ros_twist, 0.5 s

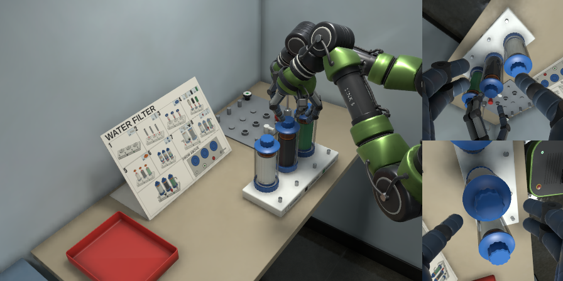R 672 -83 1064, -16 0 -99, -99 -2 16, 66, tips 0 -42 146, 12 41 147, -12 41 147. L 546 49 1161, 10 -19 -98, 73 68 -5, 49, tips 0 34 146, 12 -33 146, -12 -32 147. Base. Camera 8 790 1774, 61 -52 -60, -68 -73 -6

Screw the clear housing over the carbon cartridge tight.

right_twist: {linear: {x: -0.002, y: 0.000, z: -0.044}, angular: {x: 0.00, y: 0.00, z: 0.00}}
right_gripper: {position: 0.055}
right_thumb: {thumb_x: 0.000, thumb_y: 0.009, thumb_z: 0.000}
right_index: {index_x: 0.000, index_y: -0.009, index_z: 0.000}
right_middle: {middle_x: 0.000, middle_y: -0.010, middle_z: 0.000}
left_twist: {linear: {x: -0.001, y: 0.000, z: 0.001}, angular: {x: 0.00, y: 0.00, z: 0.00}}
left_gripper: {position: 0.050}
left_thumb: {thumb_x: 0.000, thumb_y: 0.000, thumb_z: 0.000}
left_index: {index_x: 0.000, index_y: 0.000, index_z: 0.000}
left_middle: {middle_x: 0.000, middle_y: 0.000, middle_z: 0.000}
cmd_vel: {linear: {x: 0.000, y: 0.000}, angular: {z: 0.000}}
